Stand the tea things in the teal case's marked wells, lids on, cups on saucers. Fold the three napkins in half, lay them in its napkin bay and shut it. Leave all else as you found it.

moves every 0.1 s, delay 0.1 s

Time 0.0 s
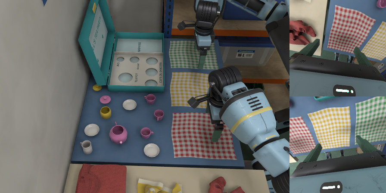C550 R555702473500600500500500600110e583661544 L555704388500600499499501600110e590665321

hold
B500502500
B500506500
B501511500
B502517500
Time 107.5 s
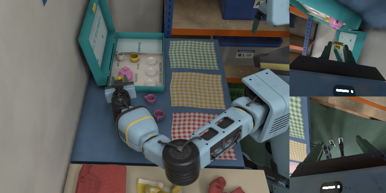C550 R637702523500600500591500542110e712662528 L473711455488523596402512485037e524681341

L513496503502501499500
hold
L502500500
hold
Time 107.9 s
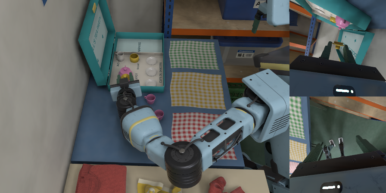C550 R637702523500600500591500542110e712662528 L478710456489521597402513486037e525681340

hold
L497500510501498500500
L493501520501495500500
L491502529500493499500
L490501535500491499500
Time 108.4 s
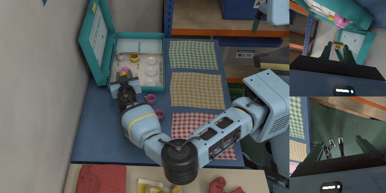C550 R637702523500600500591500542110e712662528 L476710462485520597403514482037e523682342

L491501537500490499500
L492502536499490499500
L494503534498490499500
L496504533498490500500
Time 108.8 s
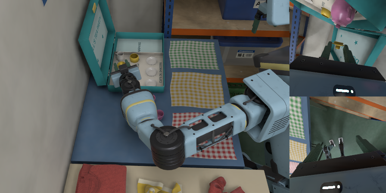C550 R637702523500600500591500542110e712662528 L472711477472521594406516468037e515683354

L499504531498490500500
L500503530497490499500
L502504529496491499500
L504505527496491500500
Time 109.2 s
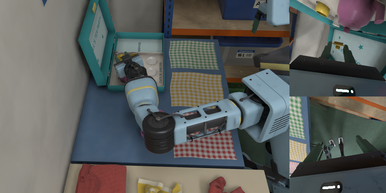C550 R637702523500600500591500542110e712662528 L472712491459525588412515454037e510683367

L506504526496490501500
L507504524496490501500e493497533
L509504522495491500500e495496533
L510503520495491501500
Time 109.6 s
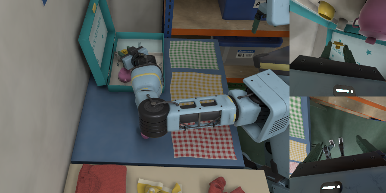C550 R637702523500600500591500542110e712662528 L475714502447530579420512442037e506683381

L512504518494491501500
L513503517494491502500
L514501514494492502500
L513502510495493502500
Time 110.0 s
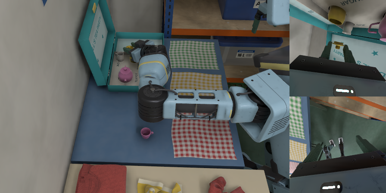C550 R637702523500600500591500542110e712662528 L481716509437535569428505431037e506682395

L510505507496495502500
L507509505497496501500
L504513502
L502514501499499500500
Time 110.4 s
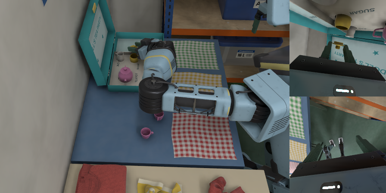C550 R637702523500600500591500542110e712662528 L485719512431538562433500426037e506683404

L500513500
L500510500
L500506500
hold
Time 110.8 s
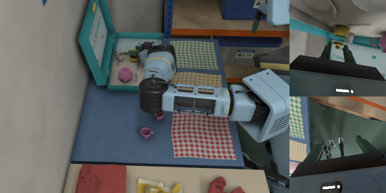C550 R637702523500600500591500542110e712662528 L485724512431538561434499425037e506685405

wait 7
L500502500
L500504500
L500506499
L500506499
